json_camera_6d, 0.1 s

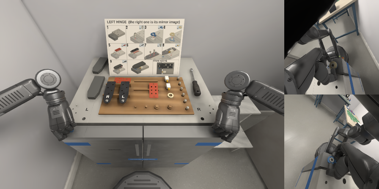R 330 157 486, 2 64 77, -22 75 -62, 14, tips 17 27 107, 17 66 108, 6 45 63, -10 43 56, -22 42 51. L -318 152 485, -6 64 76, -34 -73 59, 14, tips 17 -27 107, 18 -66 108, 6 -45 64, -10 -43 57, -22 -42 51. Base. Head 0 43. Camera 464, 0 -65 -76
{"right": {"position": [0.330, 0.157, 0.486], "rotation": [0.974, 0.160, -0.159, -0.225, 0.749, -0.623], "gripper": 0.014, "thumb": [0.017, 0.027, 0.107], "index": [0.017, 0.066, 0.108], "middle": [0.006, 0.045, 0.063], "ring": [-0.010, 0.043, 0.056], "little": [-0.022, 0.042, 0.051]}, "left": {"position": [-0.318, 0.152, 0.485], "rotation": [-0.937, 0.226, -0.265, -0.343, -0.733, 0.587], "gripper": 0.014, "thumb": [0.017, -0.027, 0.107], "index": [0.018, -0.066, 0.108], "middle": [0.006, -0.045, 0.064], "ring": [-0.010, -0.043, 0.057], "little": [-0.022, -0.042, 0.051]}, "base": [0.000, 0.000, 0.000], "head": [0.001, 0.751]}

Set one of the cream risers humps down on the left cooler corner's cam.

{"right": {"position": [0.328, 0.157, 0.487], "rotation": [0.975, 0.159, -0.155, -0.222, 0.748, -0.625], "gripper": 0.000, "thumb": [0.016, 0.032, 0.104], "index": [0.019, 0.058, 0.105], "middle": [0.006, 0.045, 0.063], "ring": [-0.010, 0.044, 0.055], "little": [-0.021, 0.041, 0.051]}, "left": {"position": [-0.318, 0.151, 0.485], "rotation": [-0.937, 0.227, -0.264, -0.343, -0.734, 0.586], "gripper": 0.000, "thumb": [0.017, -0.029, 0.105], "index": [0.018, -0.061, 0.106], "middle": [0.006, -0.045, 0.065], "ring": [-0.010, -0.043, 0.058], "little": [-0.021, -0.042, 0.052]}, "base": [0.000, 0.000, 0.000], "head": [0.001, 0.751]}
